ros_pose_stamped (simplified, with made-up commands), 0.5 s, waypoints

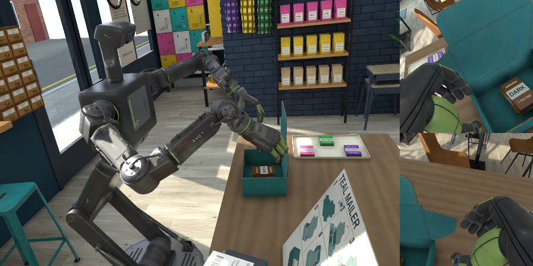R 620 -181 1043, 6 46 -89, 98 -18 -3, 39, tips 15 20 125, 21 74 126, 4 74 126, -12 74 121, -27 77 109. L 520 114 1014, 5 -28 -96, -100 0 -5, 42, tips 15 -18 124, 21 -75 125, 4 -76 125, -12 -76 122, -27 -78 109. Base. Camera 692 -1099 1523, -28 87 -40, 96 26 -12
right_pose: {position: {x: 0.6202, y: -0.1808, z: 1.0427}, orientation: {x: -0.750, y: -0.618, z: -0.173, w: 0.162}}
right_gripper: {position: 0.0393}
right_thumb: {thumb_x: 0.0153, thumb_y: 0.0197, thumb_z: 0.1246}
right_index: {index_x: 0.0213, index_y: 0.0742, index_z: 0.1258}
right_middle: {middle_x: 0.0037, middle_y: 0.0739, middle_z: 0.1256}
right_ring: {ring_x: -0.0122, ring_y: 0.0743, ring_z: 0.1213}
right_little: {little_x: -0.0272, little_y: 0.0766, little_z: 0.1091}
left_pose: {position: {x: 0.5203, y: 0.1144, z: 1.0141}, orientation: {x: 0.697, y: -0.702, z: 0.119, w: 0.084}}
left_gripper: {position: 0.0423}
left_thumb: {thumb_x: 0.0153, thumb_y: -0.0180, thumb_z: 0.1243}
left_index: {index_x: 0.0210, index_y: -0.0746, index_z: 0.1253}
left_middle: {middle_x: 0.0039, middle_y: -0.0760, middle_z: 0.1252}
left_ring: {ring_x: -0.0123, ring_y: -0.0764, ring_z: 0.1220}
left_little: {little_x: -0.0274, little_y: -0.0780, little_z: 0.1094}
base: {forward: 0.0000, left: 0.0000, turn_left: 0.000}

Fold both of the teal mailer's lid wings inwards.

right_pose: {position: {x: 0.6690, y: -0.1591, z: 1.0482}, orientation: {x: -0.751, y: -0.617, z: -0.176, w: 0.157}}
right_gripper: {position: 0.0391}
right_thumb: {thumb_x: 0.0154, thumb_y: 0.0195, thumb_z: 0.1247}
right_middle: {middle_x: 0.0037, middle_y: 0.0740, middle_z: 0.1256}
right_ring: {ring_x: -0.0122, ring_y: 0.0744, ring_z: 0.1213}
right_little: {little_x: -0.0272, little_y: 0.0768, little_z: 0.1091}
left_pose: {position: {x: 0.5571, y: 0.1656, z: 1.0384}, orientation: {x: 0.786, y: -0.578, z: 0.181, w: 0.124}}
left_gripper: {position: 0.0348}
left_thumb: {thumb_x: 0.0153, thumb_y: -0.0194, thumb_z: 0.1248}
left_index: {index_x: 0.0210, index_y: -0.0743, index_z: 0.1258}
left_middle: {middle_x: 0.0040, middle_y: -0.0742, middle_z: 0.1257}
left_ring: {ring_x: -0.0123, ring_y: -0.0747, ring_z: 0.1220}
left_little: {little_x: -0.0273, little_y: -0.0769, little_z: 0.1095}
base: {forward: 0.0001, left: 0.0002, turn_left: 0.000}
